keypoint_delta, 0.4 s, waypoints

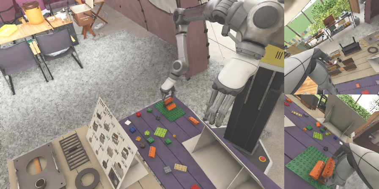R 101 984 1026, 1 100 -1, -81 0 -59, 38, tips 12 13 134, 16 88 135, 7 48 68, -11 46 60. L 186 432 415, 0 100 0, 68 0 73, 104, tips 9 10 133, 25 -112 135, 7 -113 135, -11 -113 131. Base. Camera 1057, -5 67 74, 100 7 0

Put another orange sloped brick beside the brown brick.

R485531535487499491509499512t501518498i501483498m500500500r500499501 L500500499499501501499500501 B500500500
